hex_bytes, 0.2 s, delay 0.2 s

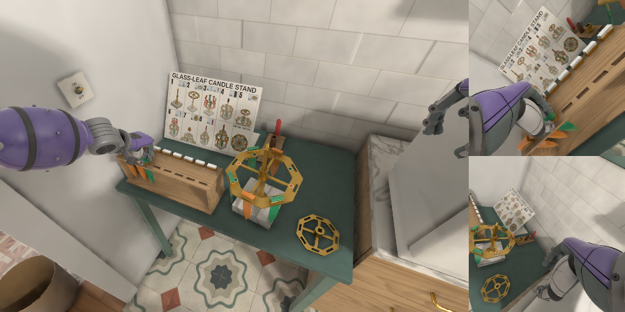R 355 228 268, -1 100 -1, -10 1 99, 41, tips 15 19 124, 24 75 125, 6 75 125, -10 40 66. L -300 510 488, -22 97 10, -41 0 -91, 7, tips 15 -35 124, 24 -58 125, 7 -57 125, -10 -40 62. Base. Camera 1400, 0 71 70, 100 0 0

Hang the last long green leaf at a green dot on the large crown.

8008008008008008009238008008008008008008008008008008008007A17FD68E800800800FFF8008008008008008008008008008007F97F4800800800
